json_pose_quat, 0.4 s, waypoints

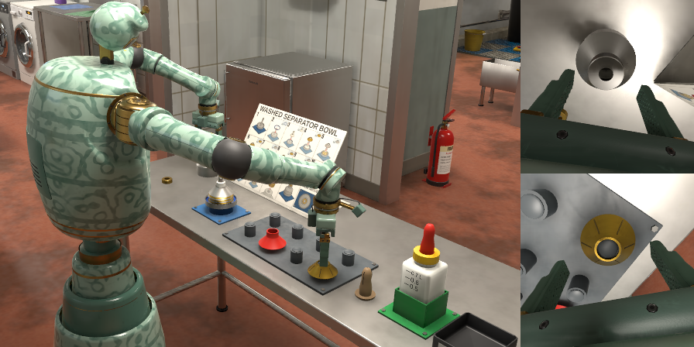R 451 -522 73, 0 1 -100, -57 -82 -1, 97. L 501 291 107, 1 0 -100, 49 -87 0, 75. Base. Camera -401 -1679 873, 46 80 -38, 87 -49 1
{"right": {"position": [0.451, -0.522, 0.073], "rotation": [0.004, -0.955, 0.296, 0.000], "gripper": 0.097}, "left": {"position": [0.501, 0.291, 0.107], "rotation": [0.001, 0.967, 0.254, 0.003], "gripper": 0.075}, "base": [0.000, 0.000, 0.000]}

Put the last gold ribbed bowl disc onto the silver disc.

{"right": {"position": [0.450, -0.521, 0.023]}, "base": [0.000, 0.000, -0.001]}
